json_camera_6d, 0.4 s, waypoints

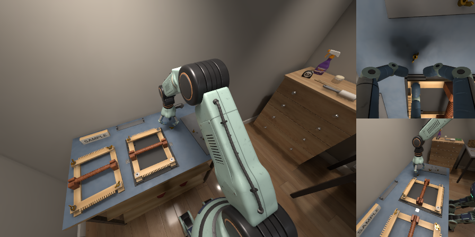R -57 27 833, -1 67 74, -9 73 -67, 32, tips 0 -24 133, 21 12 133, -21 13 133. Base. Camera 710, 0 -67 -74
{"arm": {"position": [-0.057, 0.027, 0.833], "rotation": [0.996, 0.067, -0.054, -0.086, 0.735, -0.673], "gripper": 0.032, "thumb": [0.000, -0.024, 0.133], "index": [0.021, 0.012, 0.133], "middle": [-0.021, 0.013, 0.133]}, "base": [0.000, 0.000, 0.000]}

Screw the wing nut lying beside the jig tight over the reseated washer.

{"arm": {"position": [-0.044, 0.047, 0.864], "rotation": [0.996, 0.066, -0.054, -0.086, 0.740, -0.667], "gripper": 0.033, "thumb": [0.000, -0.024, 0.132], "index": [0.021, 0.012, 0.132], "middle": [-0.021, 0.012, 0.132]}, "base": [0.000, 0.000, 0.000]}
